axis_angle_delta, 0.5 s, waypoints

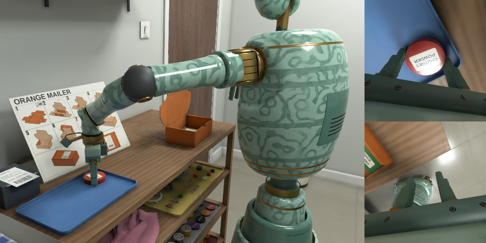R 434 -259 172, 16 0 -99, 3 -100 0, 40. L 411 543 21, 1 0 -100, 85 -52 1, 71. Base. Camera -484 1047 535, 66 -68 -30, -71 -70 3

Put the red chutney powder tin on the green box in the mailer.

right position: 0.0 0.0 0.0
left position: -0.3 -5.0 4.8; rotation: 0.01 0.00 -1.00 3.4; gripper: 6.8
base: 0.0 0.0 0.0
